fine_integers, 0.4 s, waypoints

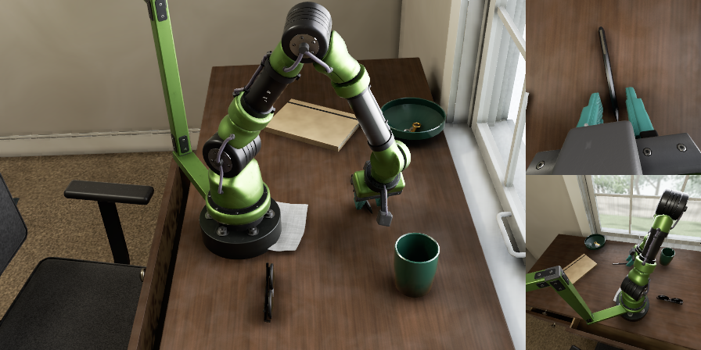R 268 -79 20, 15 48 -86, 95 -30 0, 35. Camera -398 -963 950, 34 71 -61, 88 -47 -7
26791,-7946,1978,-22344,-16313,-5994,3464

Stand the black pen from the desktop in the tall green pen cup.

26857,-7965,1745,-22359,-16342,-5982,0
